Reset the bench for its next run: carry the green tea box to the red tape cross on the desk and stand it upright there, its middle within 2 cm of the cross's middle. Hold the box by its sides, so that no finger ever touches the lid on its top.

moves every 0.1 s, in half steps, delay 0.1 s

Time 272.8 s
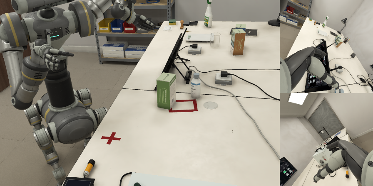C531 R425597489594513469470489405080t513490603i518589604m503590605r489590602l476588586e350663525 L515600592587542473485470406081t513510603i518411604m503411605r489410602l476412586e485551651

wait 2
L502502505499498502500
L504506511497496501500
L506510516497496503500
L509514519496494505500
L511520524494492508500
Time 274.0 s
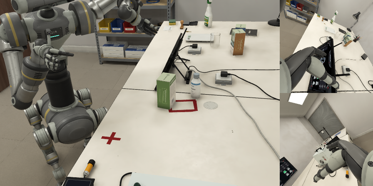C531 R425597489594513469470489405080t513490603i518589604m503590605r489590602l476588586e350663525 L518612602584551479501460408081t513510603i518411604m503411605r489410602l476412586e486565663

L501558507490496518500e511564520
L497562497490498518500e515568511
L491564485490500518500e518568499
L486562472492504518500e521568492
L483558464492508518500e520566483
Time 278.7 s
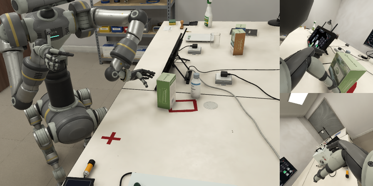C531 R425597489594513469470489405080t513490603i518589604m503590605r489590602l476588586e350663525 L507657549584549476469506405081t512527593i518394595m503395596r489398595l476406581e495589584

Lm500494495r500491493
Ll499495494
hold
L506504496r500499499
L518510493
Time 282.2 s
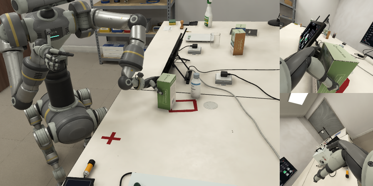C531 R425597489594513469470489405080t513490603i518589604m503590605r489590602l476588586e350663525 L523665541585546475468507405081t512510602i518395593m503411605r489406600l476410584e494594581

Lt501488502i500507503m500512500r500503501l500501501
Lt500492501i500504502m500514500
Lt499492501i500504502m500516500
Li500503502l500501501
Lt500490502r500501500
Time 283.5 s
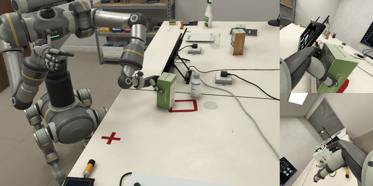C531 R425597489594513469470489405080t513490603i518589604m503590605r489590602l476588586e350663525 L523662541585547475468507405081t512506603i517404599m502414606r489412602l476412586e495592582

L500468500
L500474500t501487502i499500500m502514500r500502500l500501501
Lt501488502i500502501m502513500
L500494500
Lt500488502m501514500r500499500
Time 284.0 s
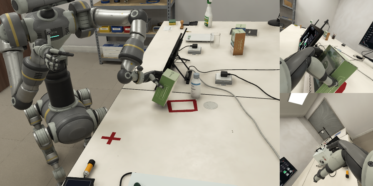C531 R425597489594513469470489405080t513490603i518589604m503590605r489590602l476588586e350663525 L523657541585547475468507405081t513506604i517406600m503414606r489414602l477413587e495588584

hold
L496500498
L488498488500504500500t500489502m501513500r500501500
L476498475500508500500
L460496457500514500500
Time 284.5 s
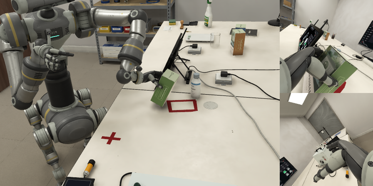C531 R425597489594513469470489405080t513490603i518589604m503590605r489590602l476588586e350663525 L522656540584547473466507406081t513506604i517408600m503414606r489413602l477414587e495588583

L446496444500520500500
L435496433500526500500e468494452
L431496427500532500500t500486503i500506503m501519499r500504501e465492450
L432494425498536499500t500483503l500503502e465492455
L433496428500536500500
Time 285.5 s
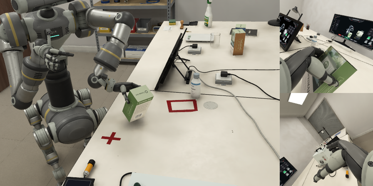C531 R425597489594513469470489405080t513490603i518589604m503590605r489590602l476588586e349663525 L488654502557546432421507439081t513507604i517410602m503415606r489415603l476416588e480586563

L432494425500536500500
L430496424500534500500e479516478
L432496425500532500500t499481503m502519499e489536485
L438502428500526500500e480536481
L441506434498522499500
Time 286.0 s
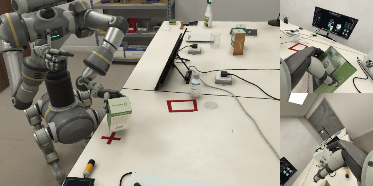C531 R425597489594513469470489405080t513490603i518589604m503590605r489590602l476588586e350663525 L468654480532547417406507468081t513507604i517410602m503415606r489415603l476416588e472590555

L454520454
L474532474
L489536489
L495526496
L498512499
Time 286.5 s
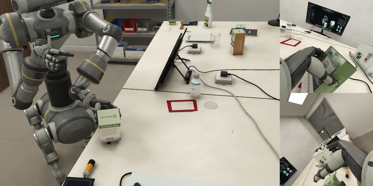C531 R425597489594513469470489405080t513490603i518589604m503590605r489590602l476588586e350663525 L461660472528546416404508473081t513507604i517410602m503415606r490414603l477416588e465597550

hold
L502506501
hold
L501506503
L500506511499500502500
L496508520497502501500
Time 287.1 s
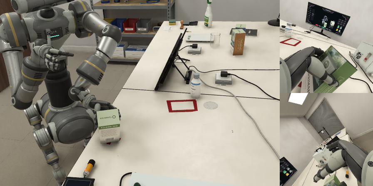C531 R425597489594513469470489405080t513490603i518589604m503590605r489590602l476588586e350663525 L460660473528546415404508473081t514507604i518410602m504415606r490414603l477416588e465597550

L493510525496502500500
L493510527494500499500
L493510527
L493510525496500500500
L493510525496500500500
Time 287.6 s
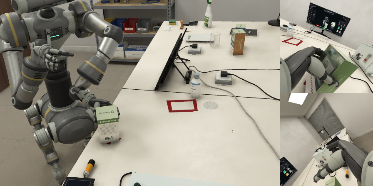C531 R425597489594513469470489405080t513490603i518589604m503590605r489590602l476588586e350663525 L458662479528542413404508473081t513507604i517409602m506414606r490414603l477417588e467598551

L491512527496500500500t499481503m498520499r501504501e509518508
L492512525496500500500e513526510
L492512523496500500500e511524509
L494508513e506514507
L498504506
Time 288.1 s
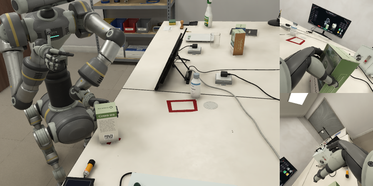C531 R425597489594513469470489405080t513490603i518589604m503590605r489590602l476588586e350663525 L457664484528538412404508473081t512507604i516408601m505415606r490415603l477417588e468603553

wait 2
Lt501486503i501504502m498515500r500502500
L500502500t500495501i500501500m499505500r500501500
Lt499500500i500501500m500499500r500499500
Lt499500500i500500499l500499500
Li500499499r500499500
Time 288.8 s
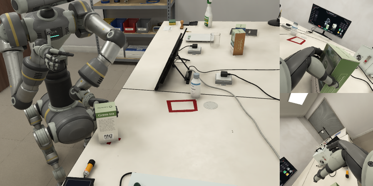C531 R425597489594513469470489405080t513490603i518589604m503590605r489590602l476588586e350663525 L456664485528537412404508473081t512510603i516407601m505413606r490413603l477417588e469603553

Lt500499500m500500501l500499499
Lt501500500i500497498m500498499r500497499l500497498
Lt501505497i500491495m500492496r500493497l500493496
Lt500512493i501486491m499491494r500487493l499487492
Lt504516490i501487492m499488493r500490494l499485489
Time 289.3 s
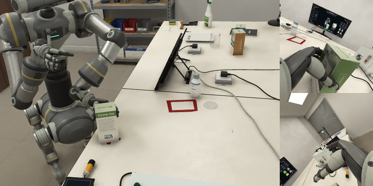C531 R425597489594513469470489405080t513490603i518589604m503590605r489590602l476588586e350663525 L456664485528538412404508473081t513514602i517401597m505407604r490408601l477414587e469603553

Lt498512492m499488492r500491494l498487488
Lt500509491m499488491r500491494l498489489
Lt499505495r500491493l498493492
Lm500495496r499493494
L499500502t500501499l499498497
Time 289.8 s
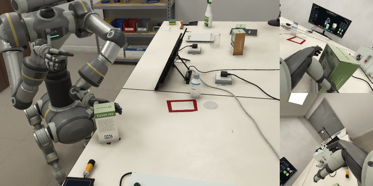C531 R425597489594513469470489405080t513490603i518589604m503590605r489590602l476588586e350663525 L456664485528538412404508473081t513531589i517390590m503391592r490392590l475396572e469603553

L497494516m500499499
L494486534
L490472554
L488460569
L489444571
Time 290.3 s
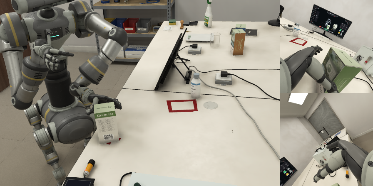C531 R425597489594513469470489405080t513490603i518589604m503590605r489590602l476588586e350663525 L455660494528538412404508473081t513531589i517390590m503389591r489389588l475397572e473599556

L489438565500498500500
L491446546
L494462530e503464503
L498482514e495472496
hold
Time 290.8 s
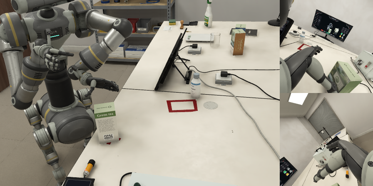C531 R425597489594513469470489405080t513490603i518589604m503590605r489590602l476588586e350663525 L452647507528538412404507473081t513531589i517390590m503389591r489389588l475396572e476590559

L500500500
L500500500
hold
hold
hold
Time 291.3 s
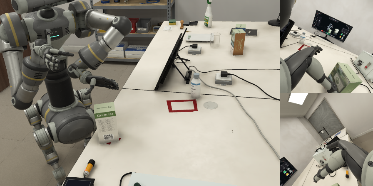C531 R425597489594513469470489405080t513490603i518589604m503590605r489590602l476588586e350663525 L452647507528538412404508472081t513531589i517390590m503389591r489389588l475396571e476590559

hold
hold
hold
hold
hold
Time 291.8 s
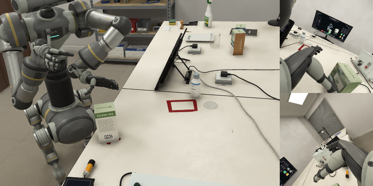C531 R425597489594513469470489405080t513490603i518589604m503590605r489590602l476588586e350663525 L452647507528538412404508472081t513531589i517390590m503389591r489389588l474396571e476590559

done
